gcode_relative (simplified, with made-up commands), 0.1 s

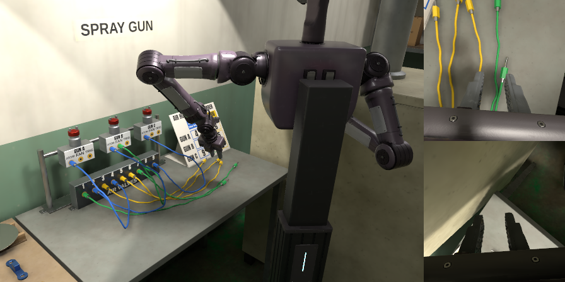R 354 -173 215, 45 6 -89, -89 12 -44, 28. L 323 274 158, 42 -27 -87, -54 -84 0, 28. Base. Camera -1105 417 846, 91 -8 -40, -7 -100 3

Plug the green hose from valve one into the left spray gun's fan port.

T2 G91 G1 X-3.8 Y-6.4 Z-22.8 A0.0 B0.5 C-1.8 S28.3
